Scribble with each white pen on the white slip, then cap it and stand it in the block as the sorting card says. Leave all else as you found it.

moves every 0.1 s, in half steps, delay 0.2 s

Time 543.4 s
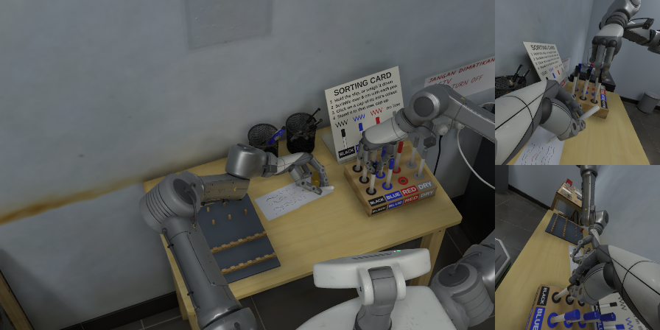C551 R571865541500600498400500500001t517541634i526560635m507557634r489547560e665827497 L536883537561569461438511423004t517458633i525437635m507438635r489453560e449810472

Lt502475488
Lt505475489r500503502
hold
Lr500503502
Lr500503502
Lr500503502
Lr500503502
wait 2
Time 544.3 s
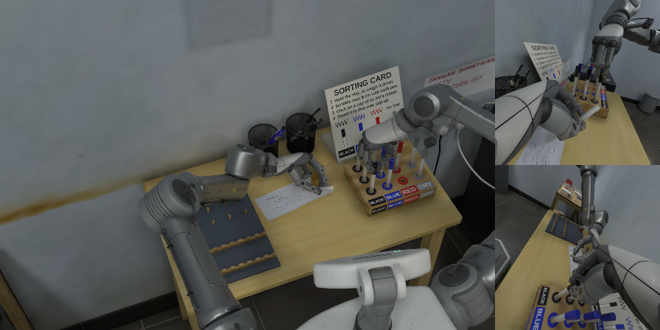C551 R571865541500600498400500500001t517541634i526560635m507557634r489547560e665827497 L535883537561570462438512423004t517458633i525437635m507438635r489460565e448810472

Rt501510497i497491497
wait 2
Rt501506498i499495498m500499499 L501508497
Rt500501500i500499500m500499500 L503516497502500499500
Rt500500499i500501500m500501500 L502520495
Rt500499500i500501500 L498516490
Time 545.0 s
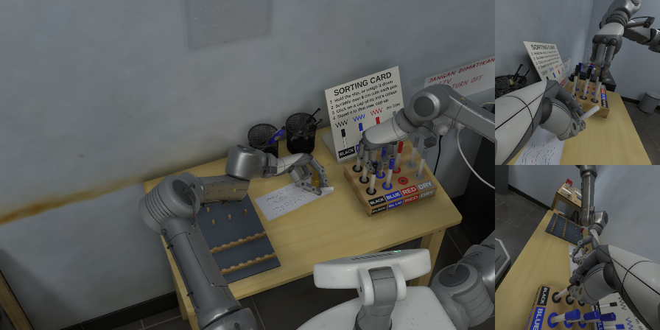C551 R571865541500600498400500500002t517540634i526560636m507557634r489547560e665827497 L536884537561570462438512423004t517458633i525437635m507438635r489460565e448811472

Rm500502500 L494510485
Rt500499500i500501500m500502500 L489504483
Rt499497500i500504500m500505501 L484500487
Rt499493500i500509499m500513501r500498504 L482498492
Rt498490500i499514498m500518500r500499505 L479498496
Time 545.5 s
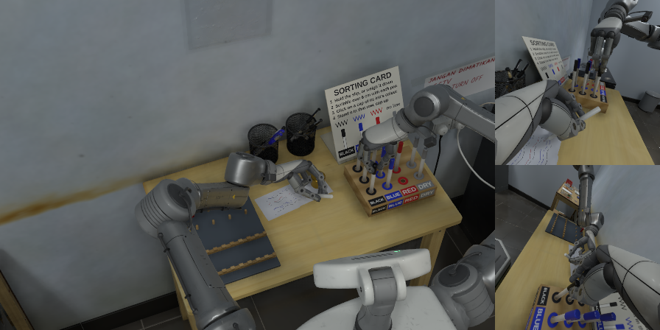C551 R571865541500600498400500500006t517538634i526562636m507559634r489547560e665827497 L534887534561570462438512423004t517458633i525437635m507438635r489460565e446814472

R499496498t498489500i499511500m500513500r500499506 L479500496
R499484498t499493500r500499506 L483500490
R499470496i500501501m500501501 L485500484
R499462496r500498504 L486498482
R499460496 L486498482
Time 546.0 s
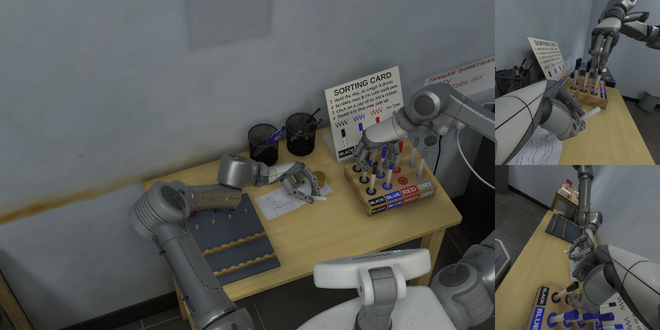C551 R571863541500600498400500500034t514526634i525576635m507576635r489545568e665827497 L530887533561570462438512423004t517458633i525437635m507438635r489460565e442813470

R499462498 L486498486
R499468498 L482500492
R499480498 L479500496
L478500494
L481500490
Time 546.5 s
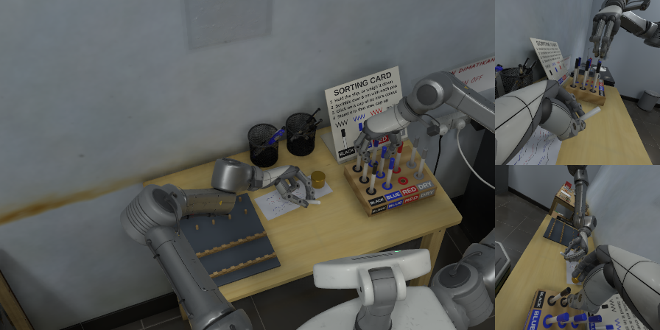C551 R571854540499600498400499500035t514525634i525576636m507576636r489543571e664823497 L526887530561570462438513423004t517458633i525437635m507438635r489460565e439813467

L485498484
L486498482
L486498482
L484500487e497496497
L480500493
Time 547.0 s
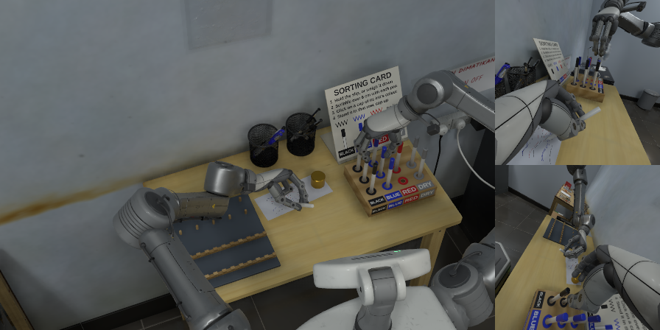C551 R571854541500600498400500500035t514525634i525576636m507576636r489543571e664823497 L522887527561570462438513423004t517458633i525437635m507438635r489460565e435812465

L481498497
L481500495
L481500490
L483498485
L487490488
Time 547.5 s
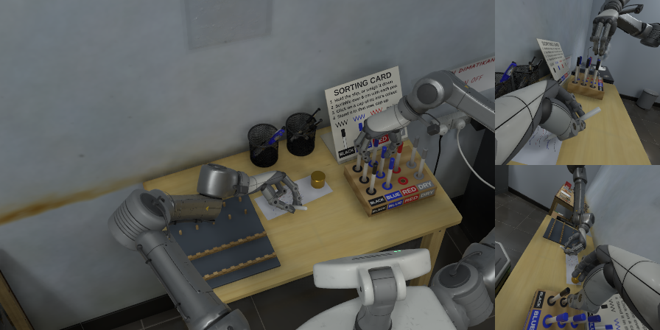C551 R571854541500600498400500500035t514525634i525576636m507576636r489543571e664823497 L517887526561570462438513423004t517458633i525437635m507438635r489460565e433811463

L488482492
L495470487
L503460480
L509460475
L511466474
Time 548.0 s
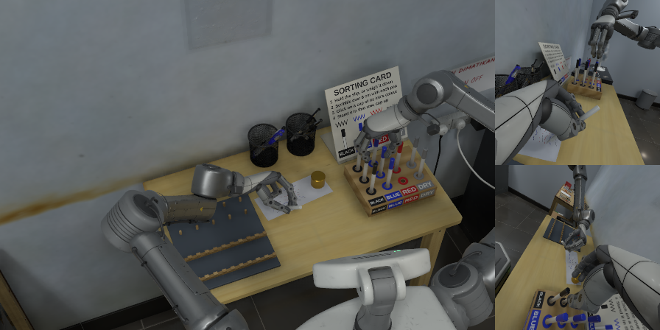C551 R571854541500600498400500500035t514525634i525576636m507576636r489543571e664823497 L514883523561570462438512423004t517458633i525437635m507438635r489460565e430808460

L508480482
L504490490
hold
hold
hold
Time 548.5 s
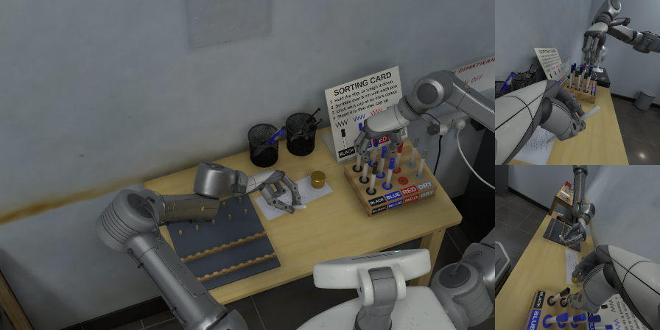C551 R571854541500600498400500500035t514525634i525576636m507576636r489543571e664823497 L517877519561570462438512423004t517458633i525437635m507438635r489460565e429802457

Rt501503500i500496500m500496500 L507494495514508503500
Ri500498500m500498500 L517488493528514506500
Rt501508499i500496499m500496499r500501499 L529484491545522510500
Rt500501500i500499500m500498500r500500501 L536480488559528513500
Rt500502500i500498500m500498500r501500500 L542478485568532514500
Rt500506499i500495500m500495499r500500498 L541480484571532515500
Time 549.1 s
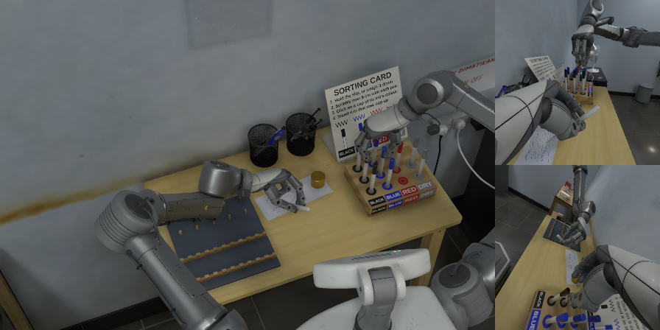C551 R571854541500600498400500500028t515529634i525573635m507573635r489543571e664823497 L520876518554579471430523432004t517458633i525437635m507438635r489460565e428803456

Rt499500500i500499500m500499500r500501500 L541486484572534514500
Ri500501500m500501500r500500501 L541492484572534514500
L541502484572534514500
L541510484571534515500
L541516484571534515500
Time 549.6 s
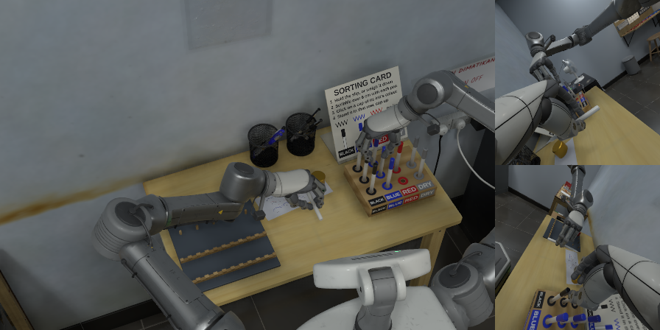C551 R571854541500600498400500500022t515532634i525570635m507570635r489544571e664823497 L530873517539591514411541480004t517458633i525437635m507438635r489460565e425808455

L541520484571534515500
L539522484572534514500
R494498496 L538524487573534516500
R476498488502496499500 L536526488571534515500
R451498481502494499500 L536526488569534515500
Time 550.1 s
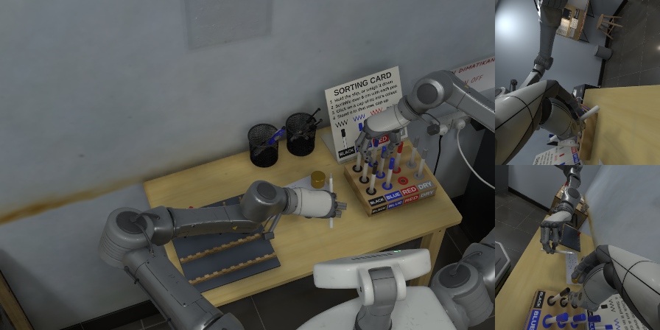C551 R571854541500600498400500500025t515530634i526571635m507571635r490543572e664823497 L541877515538572558408523532004t517458633i525437635m507438635r489460565e425822459

R422498473502490499500 L529532491559528513500
R399500469500488500500 L525538492548522511500
R383508472500488500500 L513542495528514506500
R375516479500490500500 L503538497
R371522485503492501500 L499526496
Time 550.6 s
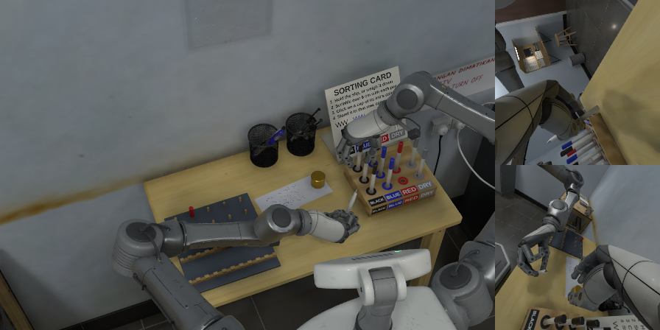C551 R556854536500600499400500493025t515530634i525571635m507571635r490543572e654825506 L551884514550537578420484558004t517458633i525437635m507438635r489460565e428838462

R371524490503492501500 L500512496
R374526493503492501500 L501502497
R372526493501492502500
R372526493501494502500
R372528493503494503500
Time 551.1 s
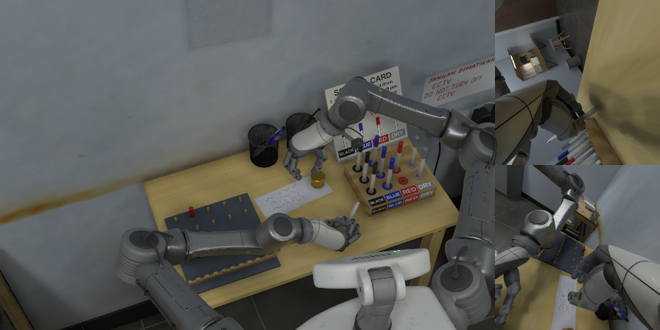C551 R523861533501600499401501485025t515530634i525571635m507572635r490543572e626828520 L552890514552534579422481560004t517458633i525437635m507438635r489460565e429844462

R372528493503494503500
R372526493503492501500
R372526493503492501500
R372528493503494503500
R373528495503494503500
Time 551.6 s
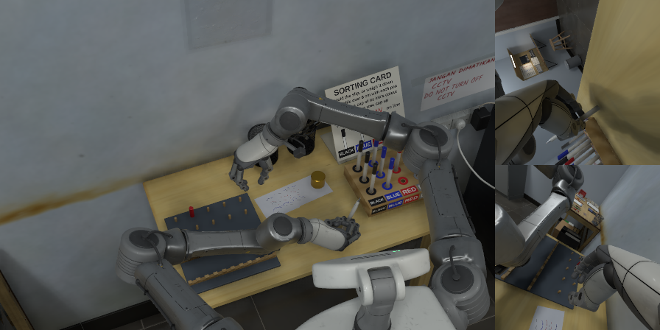C551 R488868531501600499402501478025t515530634i525571635m507572635r490543572e594832524 L551890514552534579422481560004t517458633i525437635m507438635r489460565e429844462

R377530495503494503500
R393536496503494503500
R416544495503496503500
R452546498
R486540502
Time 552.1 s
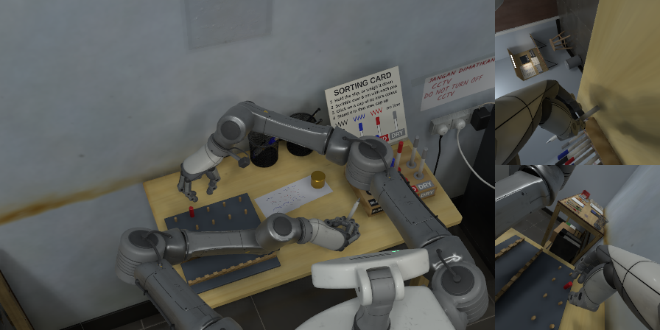C551 R456877530501600499404501472025t515530634i525571635m507572635r490543572e559835516 L551890514552534579422481560004t517458633i525437635m507438635r489460565e429844462

R503526503
R504512500
R502504499500500500500
hold
hold
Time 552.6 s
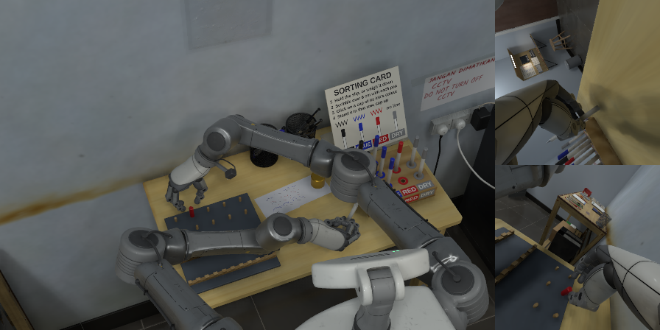C551 R449885530500600500404500471025t515530634i525571635m507572635r490543572e552840512 L551890514552534579422481560004t517458633i525437635m507438635r489460565e429844462

hold
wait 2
R504498499
R506498500
L504498499
hold
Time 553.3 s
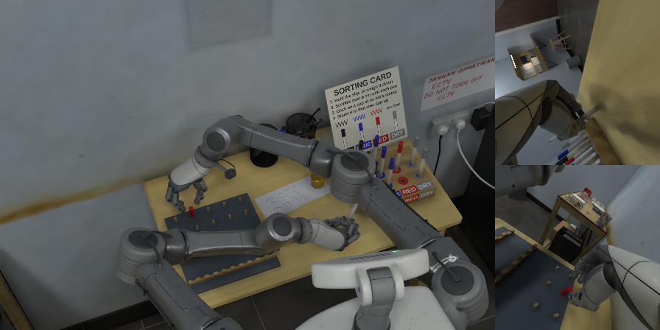C551 R449886530501600500404501471025t515530634i525571635m507572635r490543572e552840512 L551890514552534579422481560004t517458633i525437635m507438635r489460565e429844462

hold
hold
R504508499501500502500t500502500i500497500m500497500
R506518500t501504500i500495500m500495500
R506522500m500495500
R504522499t500503500i500495500m500495500
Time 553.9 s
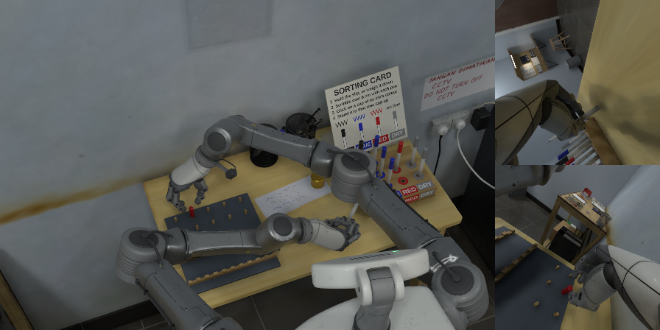C551 R450887530500600500404500471024t515530634i525571635m507571635r490543572e553841512 L551890514552534579422481560004t517458633i525437635m507438635r489460565e429844462

R501518497t500503500i500495500m500495500
R501510497i500495500m500495500
Rt500503501i500495500m500495500
Rt500503501i500495500m500495500
R504498499t501504500i500495500m500495500
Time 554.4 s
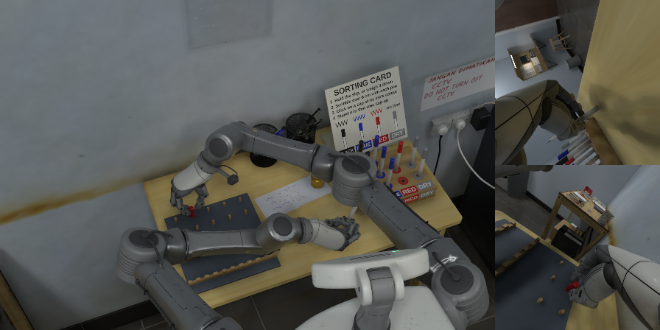C551 R450892530500600500404500471011t516536634i526563635m507563635r490543572e553844512 L551890514552534579422481560004t517458633i525437635m507438635r489460565e429844462

R504496499t500502499i500499499m500499499
R502478499t501508497i499497498m500497498r500500499
R506456500t501514496i498494498m499495497r500500497
R522442500499502503500t502517494i498492497m499493496 L502498499
R545440504497502503500t501515495i498491497r500500497
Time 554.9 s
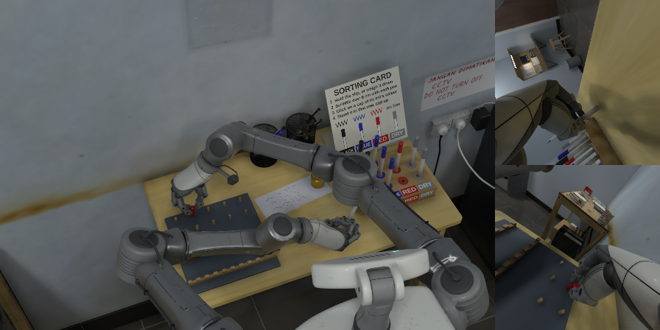C551 R450891530500600500404500471006t516538634i526560635m507559635r490543571e554843512 L551890514552534579422481560004t517458633i525437635m507438635r489460565e429844462

R582446510496502506500t501513496i498490496m500493497r500500497
R613454513494502507500t500512496m500494498r500500497
R633458515494502507500t500513496r500500497e635514534
R636458516494502507500t500513495r500500497e633512524
R634460517492502507500t500513495r500501497
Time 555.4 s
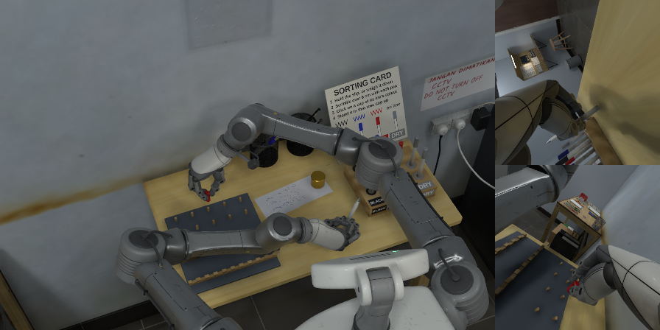C551 R465877532496600499404495473001t517541634i526559635m507557635r490544566e572838520 L551890514552534579422481560004t517458633i525437635m507438635r489460565e429844462

R632460516492502507500t500513495r500501497
R633460515492502507500t500513495
R633460515492502507500t500513495r500501498
R633460515492502507500t500513495
R633462513492504507500t500513496r499501499
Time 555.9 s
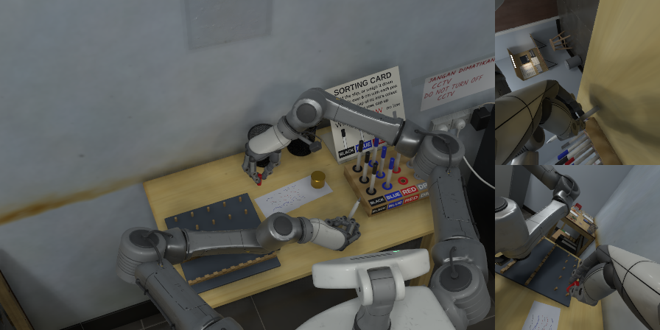C551 R500866537487599495404486476001t517541634i526559635m507557635r490545562e608839523 L552890514552534579422481560004t517458633i525437635m507438635r489460565e429844462

R634466502492504507500t500513496r499502499
R633472487491502510500t500513496
R630482463489504511500t500513495r500501500
R621492443490504513500t500513495
R605502434491504510500t500513495
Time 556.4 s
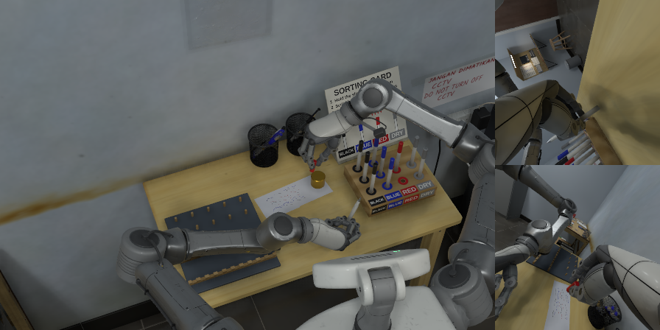C551 R535857538478597490405476480001t517540634i526559635m507557635r489547560e641840514 L552890514552534579422481560004t517458633i525437635m507438635r489460565e429844462

R587508437492502507500t500513496e590508425
R562512449t499513496e561508443
R540514465t499513496
R522510480t499513495
R511504489t499511497i498492497m500496498
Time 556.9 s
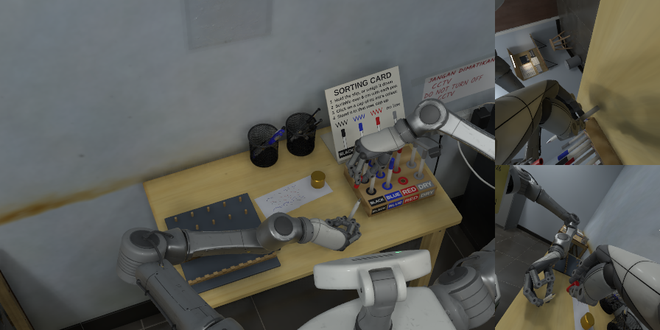C551 R560857523469594486407467485001t517540634i526559635m507557635r489547560e668841495 L552890514552534579422481560004t517458633i525437635m507438635r489460565e429844462

R502500495498500501500t499508497i498493497m500497498
Rt499508497
Rt499509497
Rt499510497m500498499
Rt499510497
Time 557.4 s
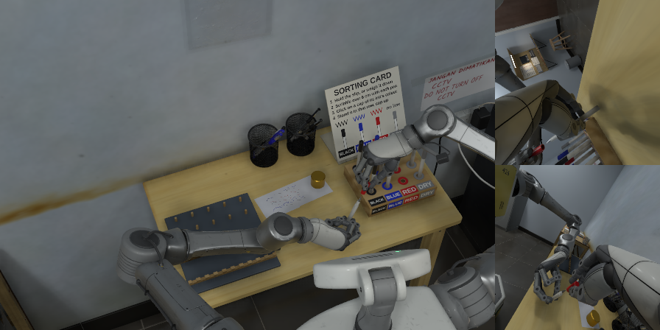C551 R563859521469594484407467485002t517539634i526558635m507557634r489547560e671841491 L552890514552534579422481560004t517458633i525437635m507438635r489460565e429844462

Rt499510497
Rt498509497
Rt498509497
Rt498509497
Rt498509497
R499498496t498509497
R496498495t498509497
Rt498509497
Rt498509497
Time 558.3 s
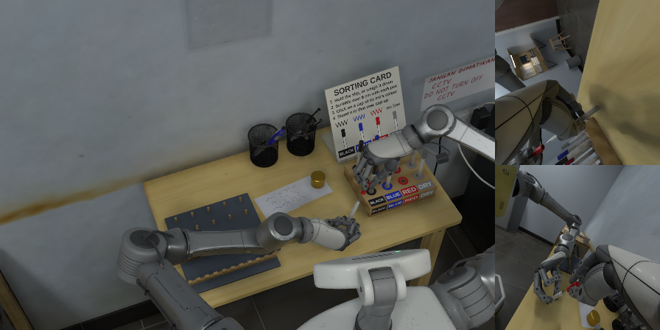C551 R563859521469594484407467485002t517540634i526559635m507557634r489547560e671841491 L552890514552534579422481560004t517458633i525437635m507438635r489460565e429844462

Rt498509497
Rt498509497
R499500498t498509497
R499506496496498501500t498509497
R495514493t498509497
R493520492t498509498
R491524493t498509498
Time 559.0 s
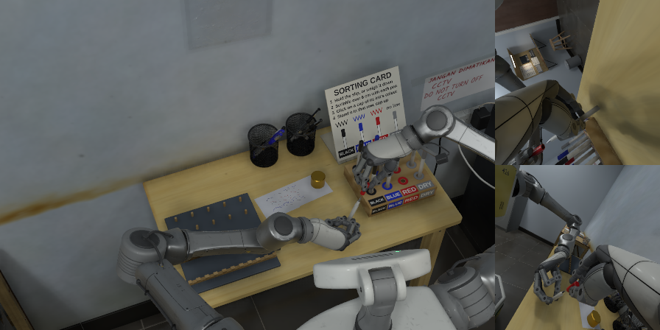C551 R563859521469594483407466485002t517540634i526559635m507557634r489547560e670842492 L552890514552534579422481560004t517458633i525437635m507438635r489460565e429844462

R491524493500500500500t498510497
R491522493t498510497
R493520494t498510497
R494514496t497509497
Rt497509497
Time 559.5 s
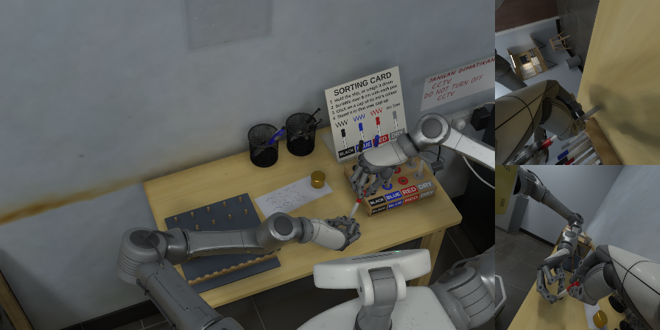C551 R561866519469593482407466485002t517540634i526559635m507557634r489547560e670845492 L552890514552534579422481560004t517458633i525437635m507438635r489460565e429844462

Rt497509497
Rt497510497m500498500
Rt497510497
Rt499505499i499497499m500499500
Rt500499500i500499500m500500499
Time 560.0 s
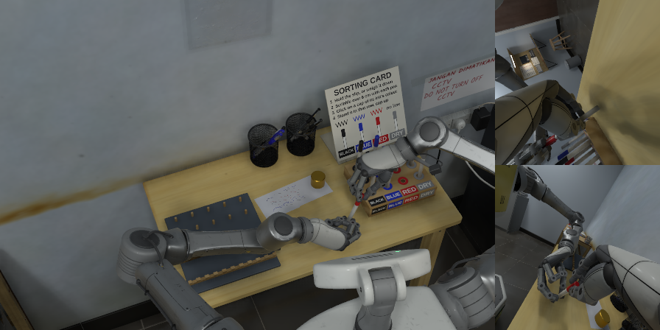C551 R560868519469593482407466485002t517540634i526559635m507558635r489547560e670846492 L552890514552534579422481560004t517458633i525437635m507438635r489460565e429844462

Ri500501500
Rt500499500m500501500
Ri500501500m500502500
Rt500499500i500501500
Rt499496500i500505500m500506500
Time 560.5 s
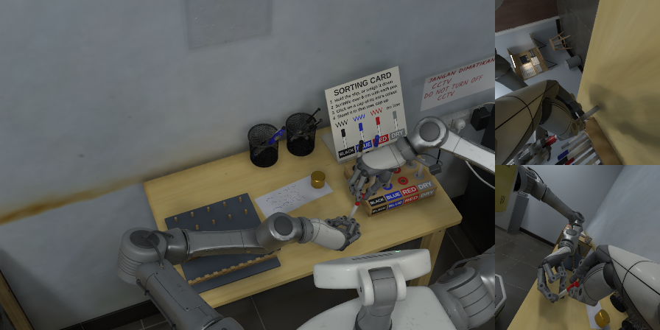C551 R560868519469593482407466485005t516538634i526560635m507558634r489547560e670846492 L552890514552534579422481560004t517458633i525437635m507438635r489460565e429844462

Rt499495499i500507499m500509500r500498505
Rt499497500i500506500m500507501r500499505
Ri500503500r500499506
R501492497r500499505
R506480500502500499500t500501500r500499505
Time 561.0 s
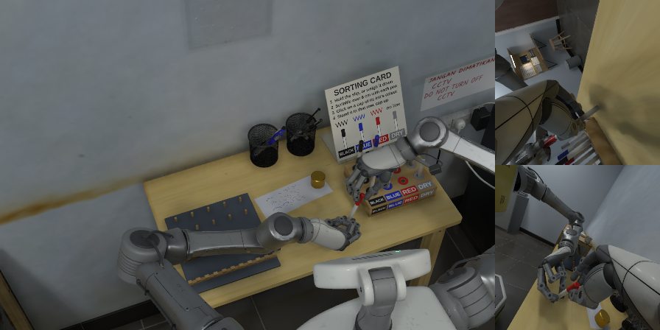C551 R560868519469593482407466485017t516533634i526567635m507567635r489545564e670846492 L552890514552534579422481560004t517458633i525437635m507438635r489460565e429844462

R510472503r500498504
R512472504502500499500
R514482507502500499500
R517496510
R515506509
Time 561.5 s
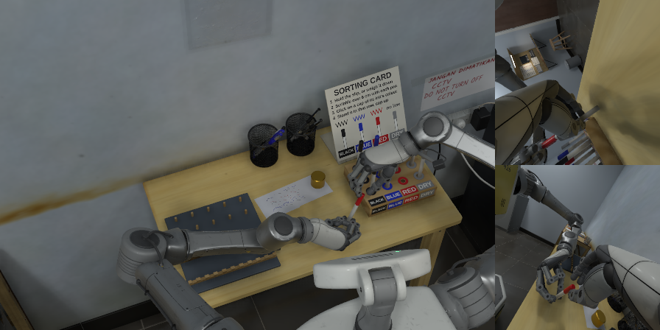C551 R562863520469594483407466485017t516534634i526568635m507568635r489543571e671843491 L552890514552534579422481560004t517458633i525437635m507438635r489460565e429844462

R509510505
R500510500
R490514496
R484516493
R486516493
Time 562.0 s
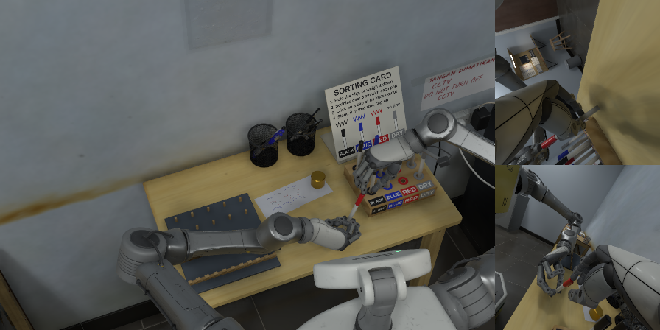C551 R565865522469594483407466485017t516534634i526568635m507568635r489543571e672844490 L552890514552534579422481560004t517458633i525437635m507438635r489460565e429844462

R488518492501500497500i500504502
R491518495i501507504
Ri501510505
Ri502514506
Ri502516506
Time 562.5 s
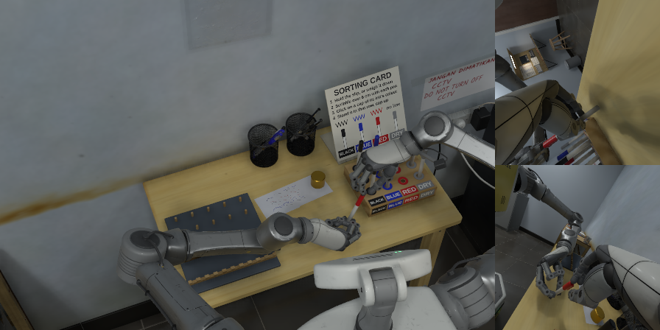C551 R563865522469594483407466485013t516534634i524558632m507568635r489543571e670844491 L552890514552534579422481560004t517458633i525437635m507438635r489460565e429845462

R500512496i502518505
R508504499i503519505
R511496500i503518504
R506490500i502513502
R497488493i501506500
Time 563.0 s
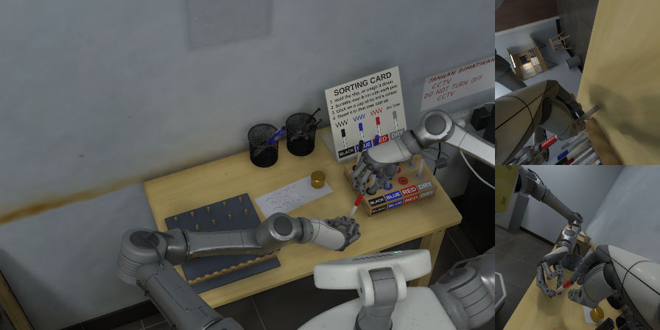C551 R564865522469594483407466484017t516534634i525567636m507568635r489543571e671844491 L551890514552534579422481560004t517458633i525437635m507438635r489460565e429844462

R485486484i499495499
R480494482i499490498
R482508488i499490498
R486522493
R488530492i499497499
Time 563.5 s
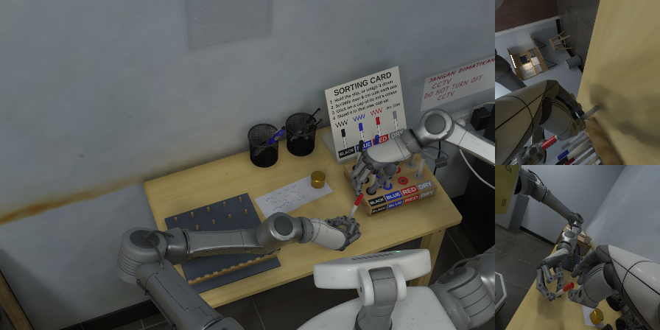C551 R563863520470594484407467484020t516534634i527574637m507568635r489543571e671842491 L552890514552534579422481560004t517458633i525437635m507438634r489460565e429844462

R490524491
hold
hold
hold
Rt501503500i500497500m500496500 Lt503487495i499507497m499507497
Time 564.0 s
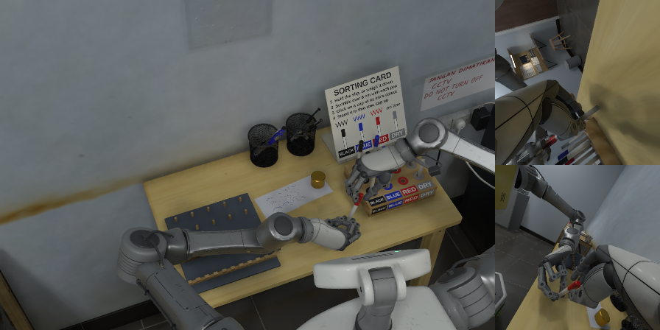C551 R560869519470594484407467484017t516534634i525567635m507568635r489543571e670845492 L552890514552534579422481560004t517458633i525437635m507438634r489460565e429844462

Rt501505500i500496500m500495500 Lt500501500i500501500m500501500
Rt501505500i500496500m500494500 Li500499500m500499500
Rt501505500i500496500m500494500
Rt501504500i500496500m500494500 Lt500499500i500499500m500499500
Rt500500499i500495500m500499499 Lt500500499i500499500m500499500
